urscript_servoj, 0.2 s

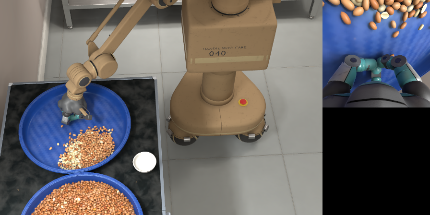R joints 57 79 129 0 70 25, 464 -665 12, 18 -29 -94, 11 -94 31, 2, tips 0 -10 106, 11 6 110, -10 6 109. Torso joints 71. Camera 1710 -367 1691, -61 3 -80, 5 100 0
servoj([0.9915, 1.3813, 2.2451, -0.0054, 1.2201, 0.4413])
rq_move(250)
set_thumb([0.000, -0.010, 0.106])
set_index([0.011, 0.006, 0.110])
set_middle([-0.010, 0.006, 0.109])
set_torso([0.071])

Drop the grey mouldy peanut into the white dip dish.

servoj([0.9920, 1.3904, 2.2448, -0.0042, 1.2184, 0.4403])
rq_move(255)
set_index([0.005, 0.004, 0.106])
set_middle([-0.005, 0.003, 0.105])
